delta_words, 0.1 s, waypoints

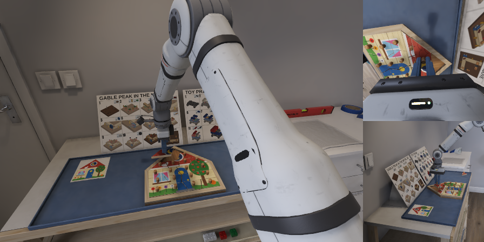R -80 459 610, 1 100 0, -15 0 99, 11. Camera 548, 0 47 89, 100 1 0

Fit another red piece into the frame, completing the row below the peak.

R right 24 down 9 away 15 tipaway 0 close 11
